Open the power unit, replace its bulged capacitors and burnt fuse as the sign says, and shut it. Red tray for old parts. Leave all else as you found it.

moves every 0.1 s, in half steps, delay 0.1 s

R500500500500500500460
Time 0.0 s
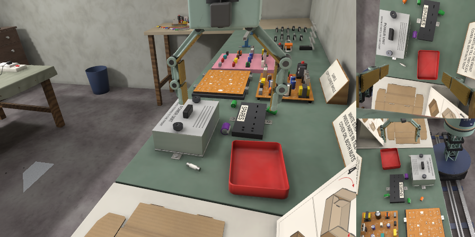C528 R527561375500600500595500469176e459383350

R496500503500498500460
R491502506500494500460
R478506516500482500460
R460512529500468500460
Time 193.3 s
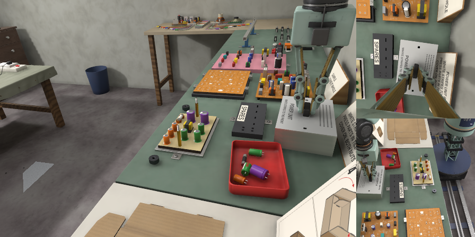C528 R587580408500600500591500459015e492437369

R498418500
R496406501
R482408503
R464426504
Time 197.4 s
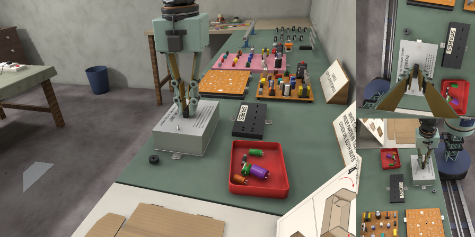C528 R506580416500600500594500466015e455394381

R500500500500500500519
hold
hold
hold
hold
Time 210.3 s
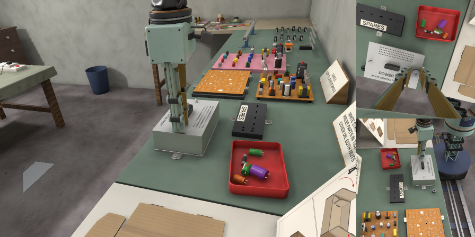C528 R500579397500600500477500403030e456389370

R470500503
R488500490
R514500486
R534500486
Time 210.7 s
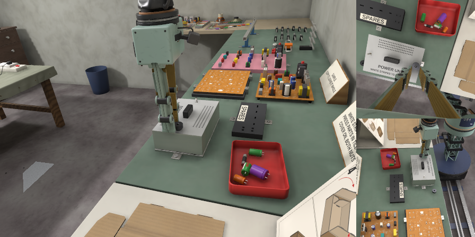C528 R495579397501600500477500403030e453387372

R546500486
R542500487
R530500497
R511502508
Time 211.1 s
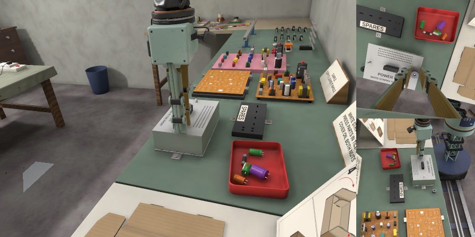C528 R503579395499600500477500403029e457389369

R486502514
R466500514
R456500513
R456500513
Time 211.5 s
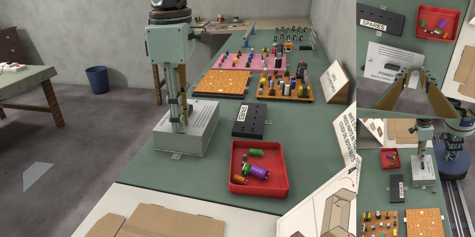C528 R500579397500600500477500403030e456389370

R470500503
R488498490
R514498484
R534500486
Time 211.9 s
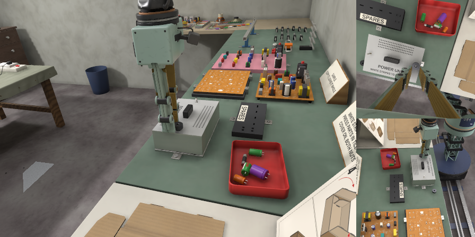C528 R495579397501600500477500403030e453387372

R546500486
R544500487
R530500497
R512500510
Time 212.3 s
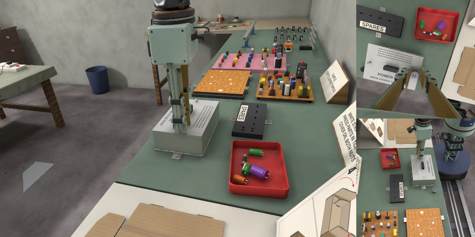C528 R503579395499600500477500403030e457389369

R486500514
R466500514
R456500513
R456500513
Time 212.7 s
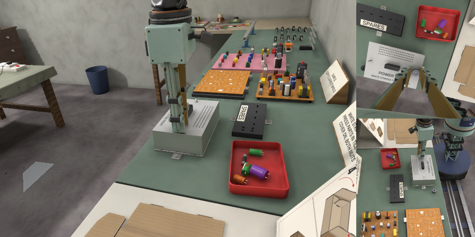C528 R500579397500600500477500403030e456389370

R471500511
hold
hold
hold
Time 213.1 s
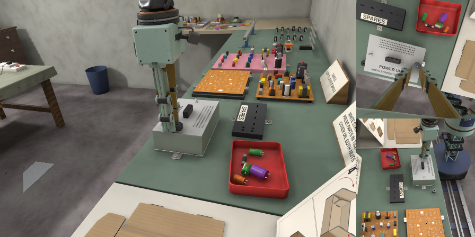C528 R495579398500600499477499403030e453387373

R499500494
R500500486
R515500483
R534498486
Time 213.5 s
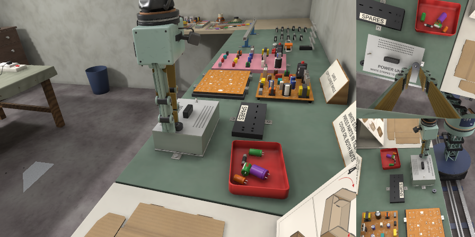C528 R495579397500600500477500403030e453387372

R546498486
R543500489
R530500499
R513500508
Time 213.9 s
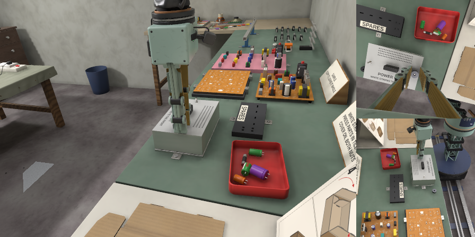C528 R503579395499600501477500403029e457389369

R488500514
R466502514
R452500514
R452500514
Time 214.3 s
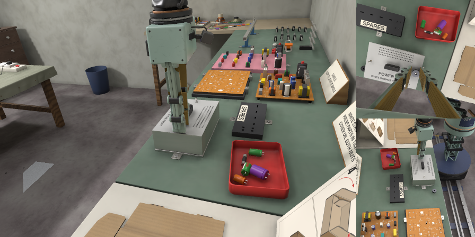C528 R500579397500600500477500403030e456389370

R466500502
R484500490
R514500486
R537500488
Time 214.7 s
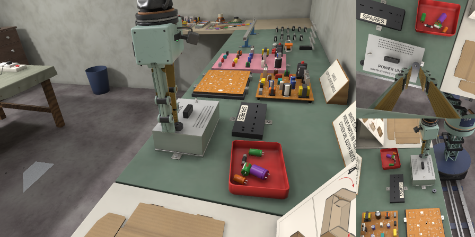C528 R495579397501600500477500403030e453387372

R548502486
R542502487
R514500498
R483500509
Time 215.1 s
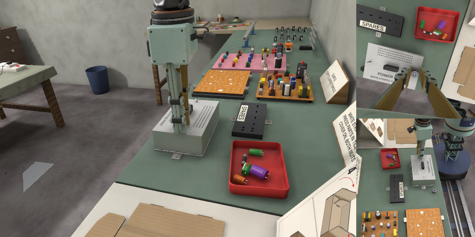C528 R503579395499600500477500403030e457389369

R475500510
hold
hold
R500500500
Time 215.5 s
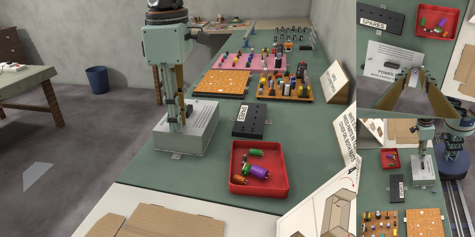C528 R499579396500600500477500403029e455388370

R500500500500500500509
hold
hold
hold
hold
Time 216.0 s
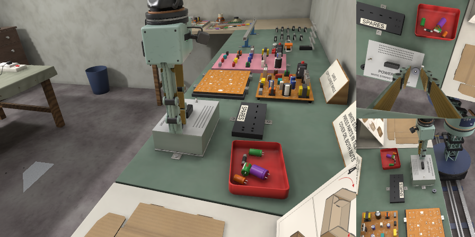C528 R499579396500600500477500403038e455388370

hold
R500496500
R500492500
R500478502
R501464506500496500500
R502456522500488500500
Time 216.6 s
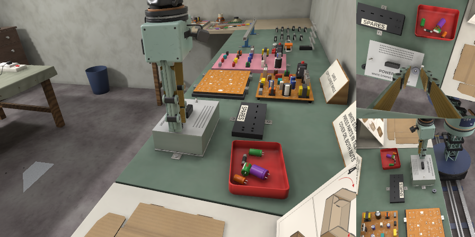C528 R500577396500600500477500403038e454387370

R503460542500478500500
R505474568500464500500
R508486588500452500500
R508498598500446502500
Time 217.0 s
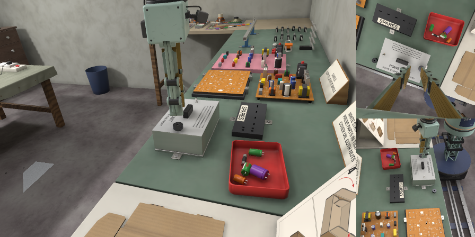C528 R500569405501600500493500400038e448383372

R509502604500444502500
R509502604502444500500
R509500604502444500500
R509500602504444499500
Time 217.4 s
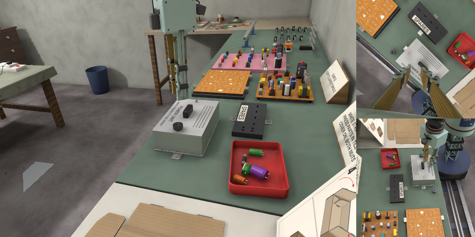C528 R502569426499600499533499406038e447389384

R509502604504446499500
R506508596504448499500
R506520586504454499500
R506544560504466499500
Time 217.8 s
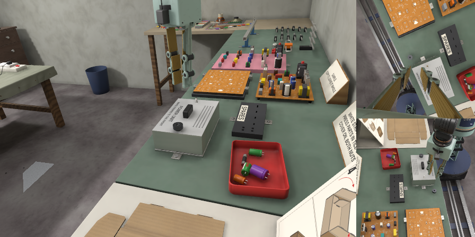C528 R504569447499600498567499426038e446397395

R504564538504480497500
R503578516
R501574504506498499500
R502560498
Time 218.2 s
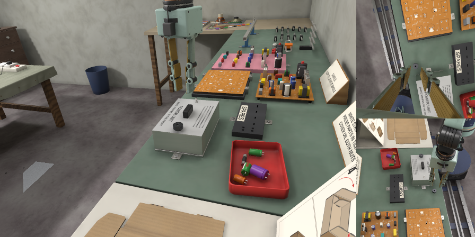C528 R504581457499600498579499439038e449407404

R499542496
R500524498502502498500
R500514498
R500506500
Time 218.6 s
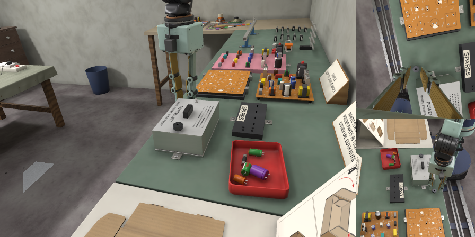C528 R504590457500600500579500439038e452413406

R500502500
hold
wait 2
R500504500
R500510500
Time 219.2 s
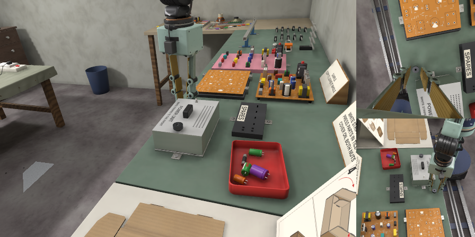C528 R505591457500600500579500438038e452413406

R502514500
R502518500
R502518500
R500514502
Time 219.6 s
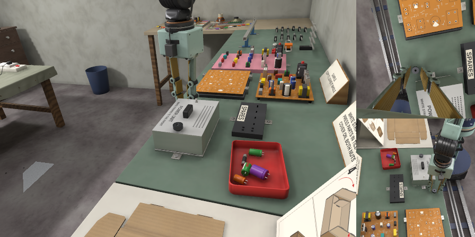C528 R505594456500600500579500438038e453415407

R500508502
R500504500
hold
hold
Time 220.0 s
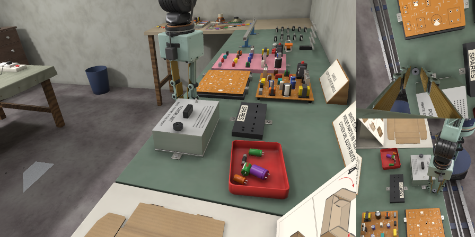C528 R505596457500600500579500438038e454417408

R500500500500500500477
hold
hold
hold
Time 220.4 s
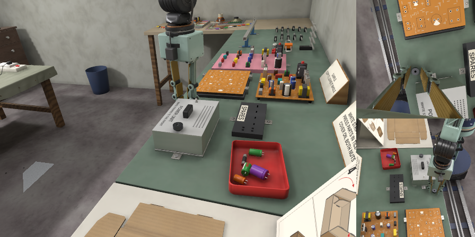C528 R505596457500600500579500438033e454417408

hold
hold
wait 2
R500496500
R500490500
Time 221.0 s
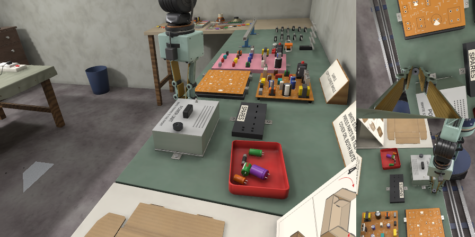C528 R505596457500600500579500438025e454417408

R500472500
R500454498
R503434491
R509426480
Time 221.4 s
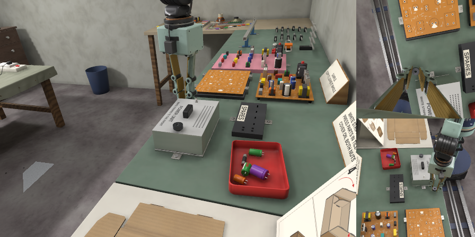C528 R505589456501600501579500438025e452413406

R519432458
R528446439
R531462428
R531472428
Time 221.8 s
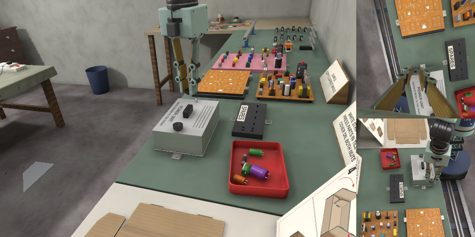C528 R509576447500600501579500439025e451403397

R523486445
R515500465
R508506487
R503508495
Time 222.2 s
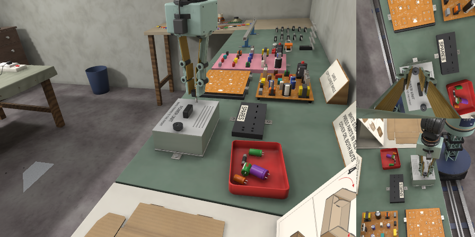C528 R513574436500600501579501438025e454399389

hold
hold
hold
hold
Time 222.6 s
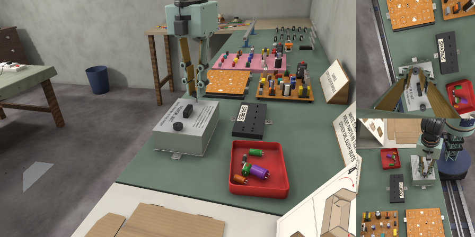C528 R514575436500600500579500438025e454400390

R500502500
R500506500
R500512502
R500514502
R500514500
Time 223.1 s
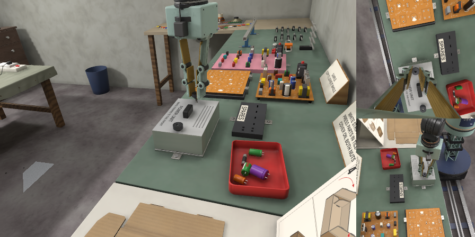C528 R514576436500600500579500438025e454400390

R500510500
R500508500
hold
hold
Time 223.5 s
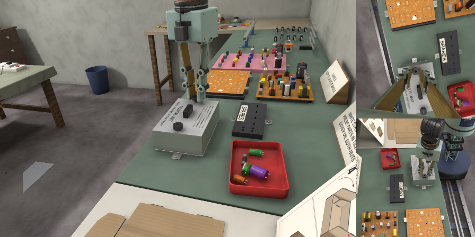C528 R514578436500600500579500438025e455402391

R500500500500526500500
R500500500500554500500
R500500500500568500500
R500500500500568500500
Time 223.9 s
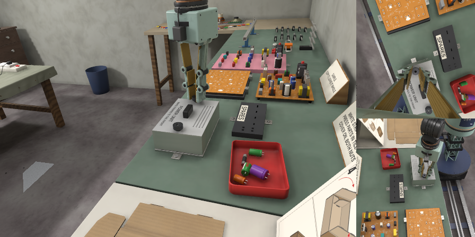C528 R514578436500600500566500425024e455402391

R500500500500568500500
R500500500500568500500
R500500500500568500500
R500502500500564500510
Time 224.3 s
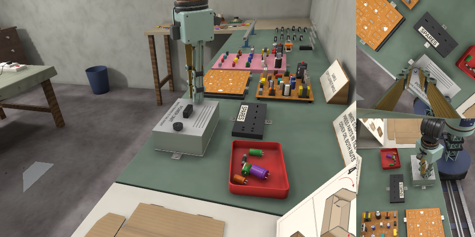C528 R514578436500600500521500402024e455402391

R500500500500540500505
R500500500500514500500
R500500500
hold
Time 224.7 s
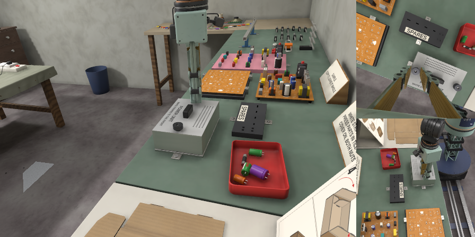C528 R514578436500600500491500400033e455402391

hold
R496500501
R480502503
R466504504
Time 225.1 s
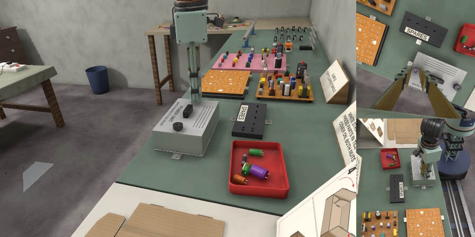C528 R513579436500600500491500400030e455402391

R473504496
R492502491
R517502493
R536502494
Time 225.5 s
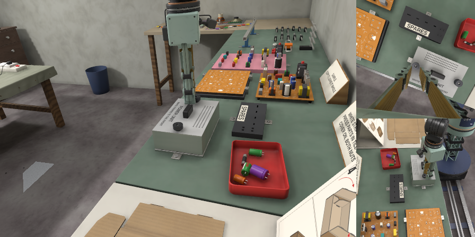C528 R509579436501600500491500400030e453400391

R547500492
R548500494
R531500503
R510500511
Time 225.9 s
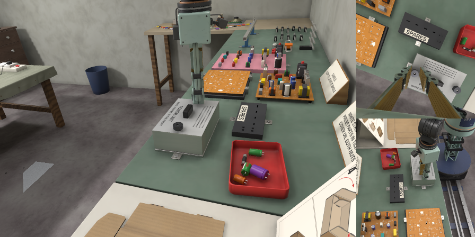C528 R517579435500600500491500400030e457403390

R484500515
R465500510
R453500508
R454500506
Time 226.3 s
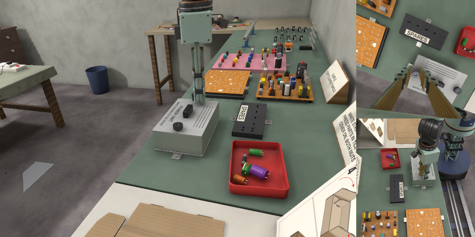C528 R515579437500600500491500400031e456403391

R471500497
R490498489
R516500487
R535500490
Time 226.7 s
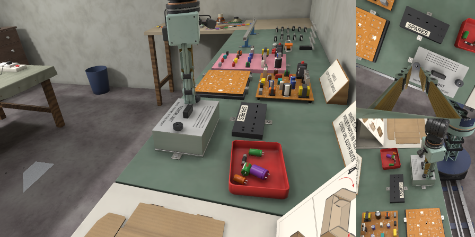C528 R509579437501600500491500400030e453400392

R546502494
R546500494
R531500503
R510500511
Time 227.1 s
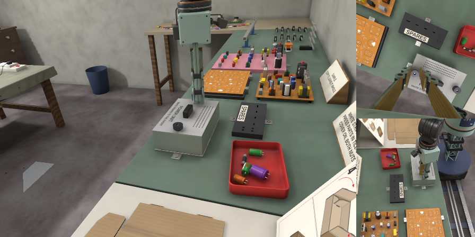C528 R517579435500600500491500400030e457403390

R484500515
R465502508
R453500508
R454500506
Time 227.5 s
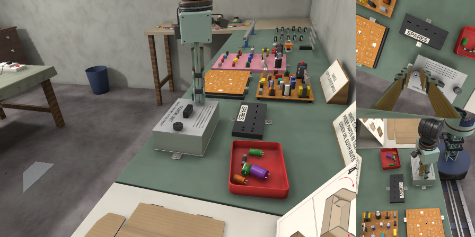C528 R515579437500600500492500400031e456403391

R469498497
R488498490
R516500487
R537502492
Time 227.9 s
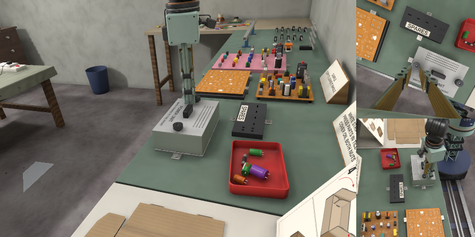C528 R509579436501600500491500400030e453400392

R547502492
R546502494
R529500503
R510500513
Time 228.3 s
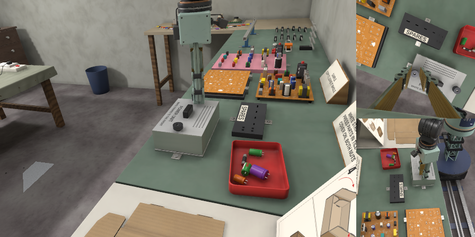C528 R517579435500600500491500400030e457403390

R484500515
R463502508
R451500508
R454500506
